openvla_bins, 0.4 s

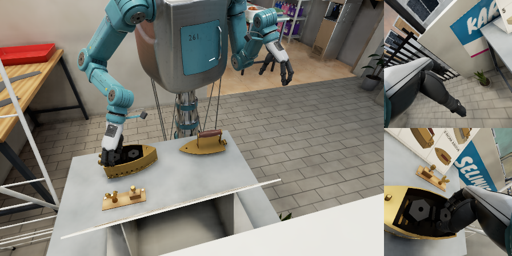R -284 108 739, -16 73 66, -21 63 -75, 42, tips 16 16 125, 21 73 125, 4 73 126. L 334 -210 827, 1 76 65, -60 -51 61, 96, tips 15 12 123, 21 -106 124, 4 -106 125. Base. Camera 618, -1 -76 -65

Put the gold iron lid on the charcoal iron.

128 110 112 128 128 128 115 127 129 128 128 128 128 128 129 128 128 128 128 128 128 128 255 128 128 128 128 128 128 128 128 128 128 128 128
